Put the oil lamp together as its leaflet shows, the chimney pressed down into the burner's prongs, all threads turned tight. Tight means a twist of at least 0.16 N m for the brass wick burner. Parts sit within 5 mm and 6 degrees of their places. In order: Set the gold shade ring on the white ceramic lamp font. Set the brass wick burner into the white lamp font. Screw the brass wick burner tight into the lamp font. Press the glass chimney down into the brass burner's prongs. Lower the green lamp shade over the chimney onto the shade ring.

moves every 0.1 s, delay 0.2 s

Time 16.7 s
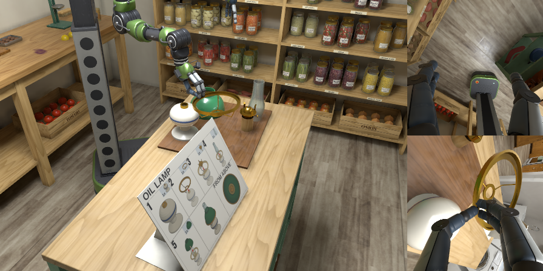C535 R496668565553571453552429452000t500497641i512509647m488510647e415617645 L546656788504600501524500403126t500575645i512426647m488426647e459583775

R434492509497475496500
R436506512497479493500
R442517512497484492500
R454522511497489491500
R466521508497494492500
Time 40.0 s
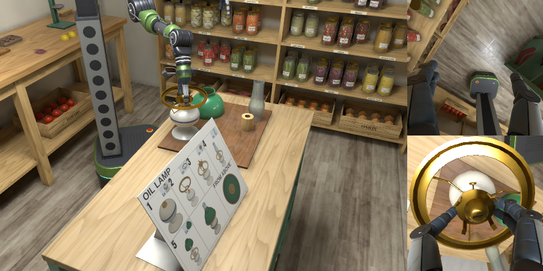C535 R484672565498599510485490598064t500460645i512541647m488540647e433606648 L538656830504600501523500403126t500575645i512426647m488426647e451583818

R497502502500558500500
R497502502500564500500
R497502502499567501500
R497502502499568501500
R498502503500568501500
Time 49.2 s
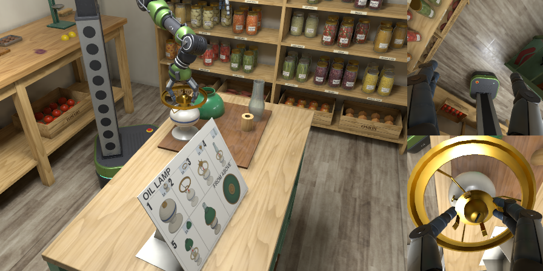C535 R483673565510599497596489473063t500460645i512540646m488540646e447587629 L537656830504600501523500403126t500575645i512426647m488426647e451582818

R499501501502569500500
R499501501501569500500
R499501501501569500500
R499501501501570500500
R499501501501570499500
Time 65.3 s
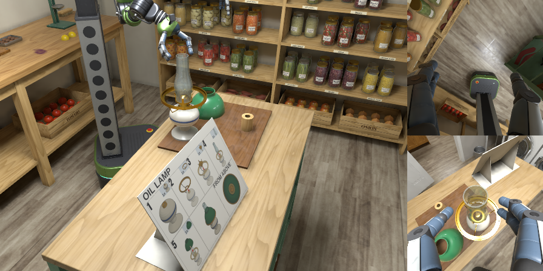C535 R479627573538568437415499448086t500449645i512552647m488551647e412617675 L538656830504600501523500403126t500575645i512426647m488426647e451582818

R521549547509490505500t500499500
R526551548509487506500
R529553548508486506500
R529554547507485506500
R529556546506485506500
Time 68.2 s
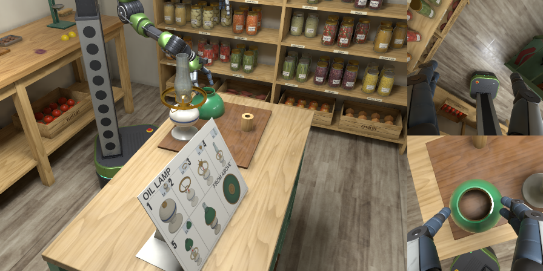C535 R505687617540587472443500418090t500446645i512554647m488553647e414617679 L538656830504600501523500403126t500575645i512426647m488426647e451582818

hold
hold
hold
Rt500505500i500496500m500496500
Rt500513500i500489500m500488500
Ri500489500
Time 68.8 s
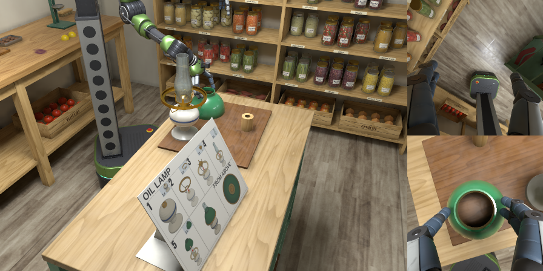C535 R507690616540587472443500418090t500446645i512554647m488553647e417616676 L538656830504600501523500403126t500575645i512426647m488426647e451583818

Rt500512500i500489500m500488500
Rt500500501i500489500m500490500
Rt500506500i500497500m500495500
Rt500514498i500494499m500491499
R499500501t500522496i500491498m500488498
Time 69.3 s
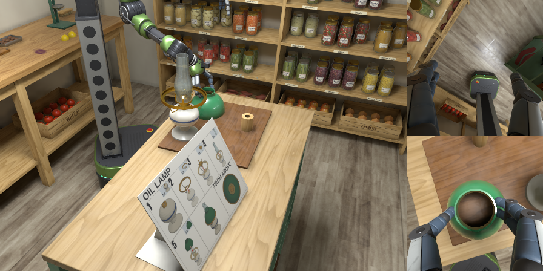C535 R507690616540587472443500418069t500456646i512542647m488543647e417616676 L538656830504600501523500403126t500575645i512426647m488426647e451583818

R499498501t500520497i500490499
R499491500t500520497i500487498m500484498
R499480499i500485498
R501462497t500518497m500483498
R503447497
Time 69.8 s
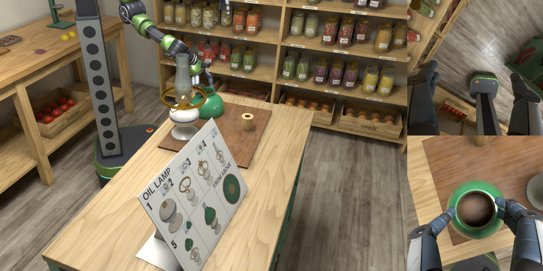C535 R507690616539588472443499418066t500459645i512543647m488543646e417616677 L538656830504600501523500403126t500575645i512426647m488426647e451583818

R505433495
R507427492
R508424489
R507424487501500499500
R506424485501501500500
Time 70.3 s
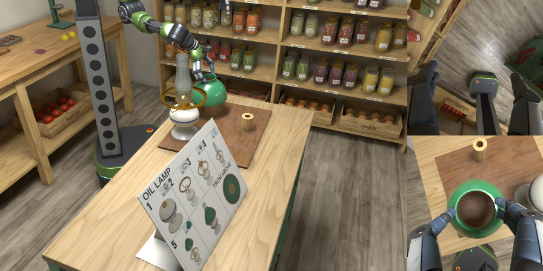C535 R509669614540587472443500418066t500459645i512542647m488543646e416616677 L538656830504600501523500403126t500575645i512426647m488426647e451583818

R504424483
R502425481500503500500
R500426479499504500500
R497427477499506500500
R494427475499507500500
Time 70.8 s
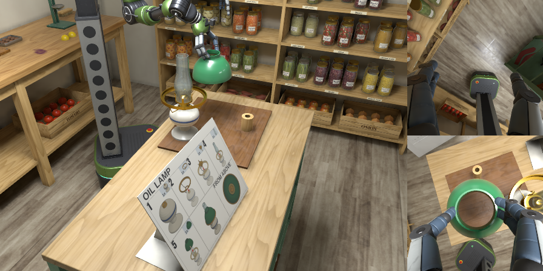C535 R512637608539588472442501419066t500459645i512542647m488542646e423615669 L538656830504600501523500403126t500575645i512426647m488426647e451583818

R490429472499509500500
R486432469498511499500
R479438464498513499500
R471446460498515500500
R462461456499518500500
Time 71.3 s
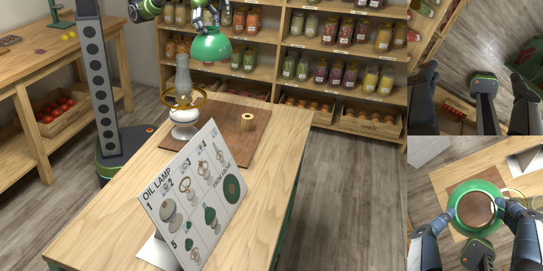C535 R509608596536587467433499426066t500459645i512542647m488542646e432609656 L538656830504600501523500403126t500575645i512426647m488426647e451583818

R456477453500521500500
R452492454501522500500
R452501456501522500500
R459505465501518500500
R468506474500514500500
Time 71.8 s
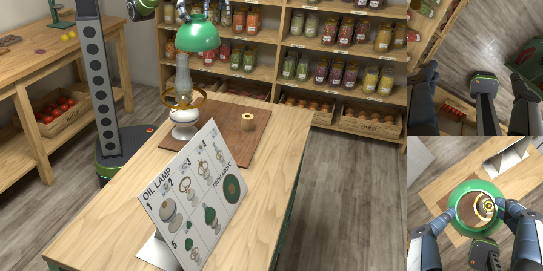C535 R495593577526587458416499446066t500459645i512542647m488542646e433604644 L538656830504600501523500403126t500575645i512426647m488426647e451583818

R481503486500509500500
R490501494
hold
hold
hold
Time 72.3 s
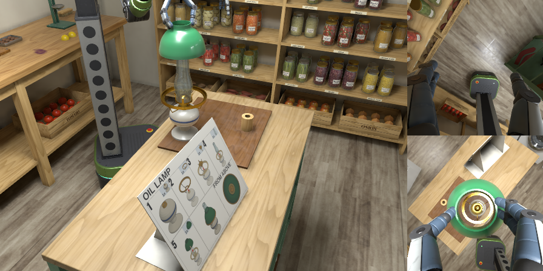C535 R483596566518587455407500463066t500459645i512542647m488542646e428604643 L538656830504600501523500403126t500575645i512426647m488426647e451582818

hold
hold
R498497502
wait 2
R498498502
hold
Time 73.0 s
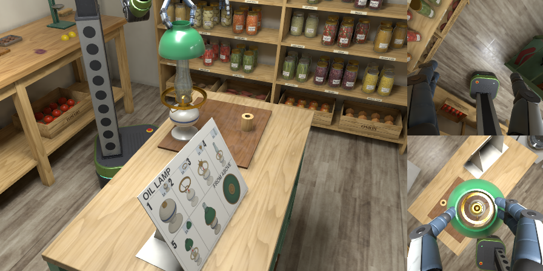C535 R482596566518587455407500463066t500459645i512542647m488542646e428604643 L538656830504600501523500403126t500575645i512426647m488426647e451582818

hold
R499505501501500501500
R500513501502500502500
R501526501503500502500
R501536501
R500545501
R499550502
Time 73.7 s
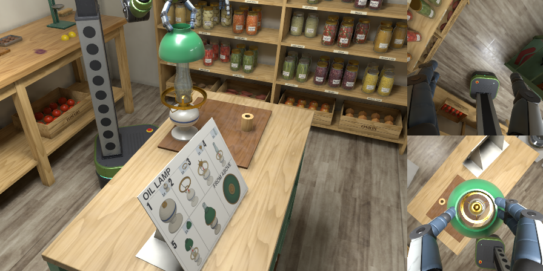C535 R483600566516589456407499463066t500459645i512542647m488542646e428605644 L538656830504600501523500403126t500575645i512426647m488426647e451582818

R498552502
R498552502500500500500
R498551501
R498550501
R498546502
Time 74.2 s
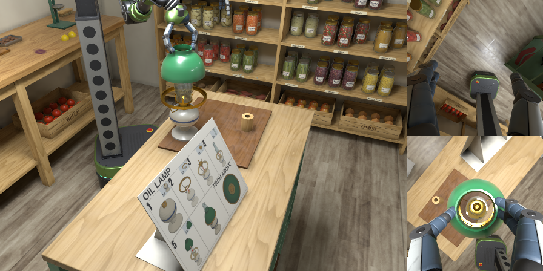C535 R483621566516589457407499463066t500459645i512542647m488542646e424610653 L538656830504600501523500403126t500575645i512426647m488426647e451582818

R498539502
R498529502
R499520501
R499514501
R499511501
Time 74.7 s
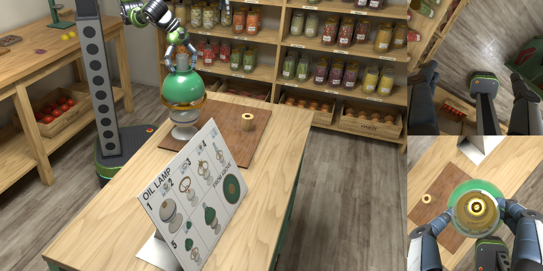C535 R483640566516589458407499463066t500459645i512542647m488542646e421612658 L538656830504600501523500403126t500575645i512426647m488426647e451582818

R498507502
hold
hold
hold
R499499500t500509499i500492499m500492499
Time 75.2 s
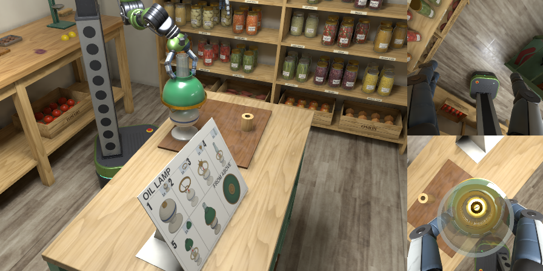C535 R483645566516589458407499463066t500459645i512542647m488542646e421613659 L538656830504600501523500403126t500575645i512426647m488426647e451582818

R499500500t500501500i500499500m500500501
Rt500499500i500501500m500502500
Rt500497500i500503500m500503500
Rt500496500i500504500m500503500
R498499501t500491500i500508500m500507500
R497493504t500485500i500514500m500513500
R496486507i500511500m500511500
R494478512t500492500
R491473516499499499500i500502500
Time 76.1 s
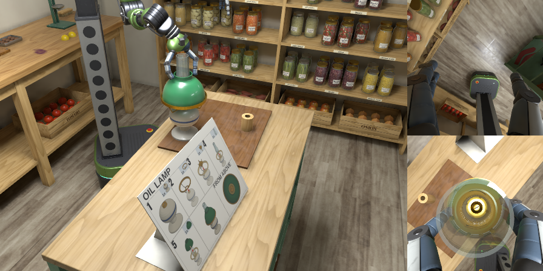C535 R483645566516589458407499463085t500449645i512552647m488551647e421613660 L538656830504600501523500403126t500575645i512426647m488426647e451582818

R484474524496498497500
R477478532493495494500
R475482545488491491500
R477484555484486490500
R480487561483485490500
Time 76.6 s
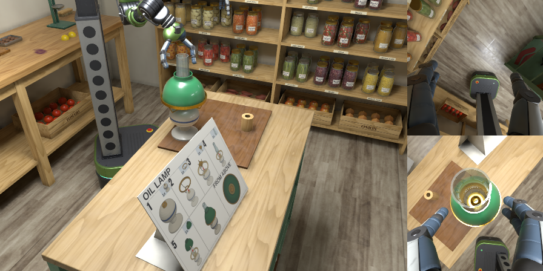C535 R479636574519587455408500461100t500441645i512558647m488558647e417615666 L538656830504600501523500403126t500575645i512426647m488426647e451582818

R483488559483485491500
R486490549486488493500
R489493537490492495500
R493496521494495497500
hold
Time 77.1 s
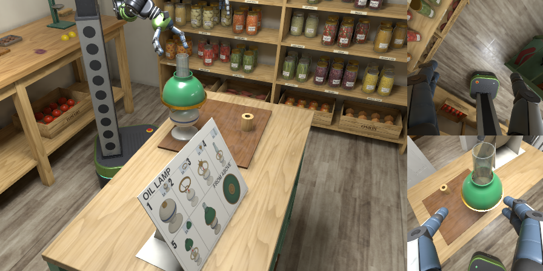C535 R471630597540571442418501443100t500441645i512558647m488558647e405617695 L537656830504600501523500403126t500575645i512426647m488426647e451582818

hold
hold
R499500500
hold
hold
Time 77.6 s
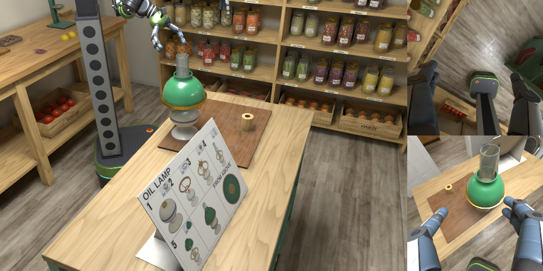C535 R470629602545567441420500440100t500441645i512558647m488558647e402616702 L538656830504600501523500403126t500575645i512426647m488426647e451582818

hold
R499501499
hold
hold
hold
hold
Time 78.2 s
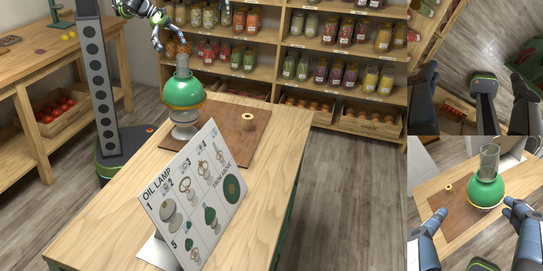C535 R470629602545567441420500440100t500441645i512558647m488558647e402616702 L538656830504600501523500403126t500575645i512426647m488426647e451582818

hold
hold
hold
hold
hold
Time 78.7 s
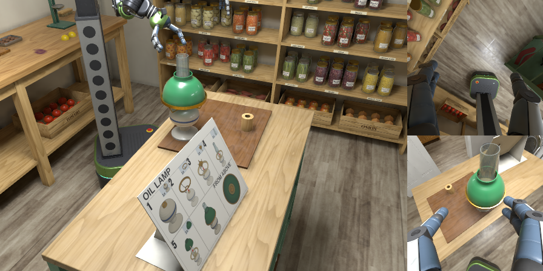C535 R470629602545567441420500440100t500441645i512558647m488558647e402616702 L538656830504600501523500403126t500575645i512426647m488426647e451582818

hold
hold
hold
hold
hold
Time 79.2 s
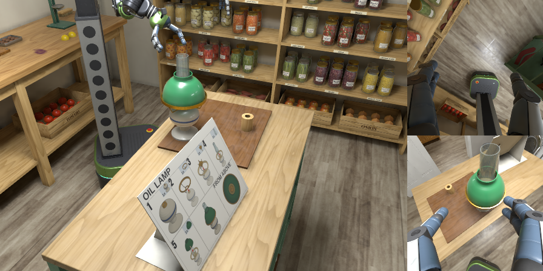C535 R470629602545567441420500440100t500441645i512558647m488558647e402616702 L538656830504600501523500403126t500575645i512426647m488426647e451582818

done
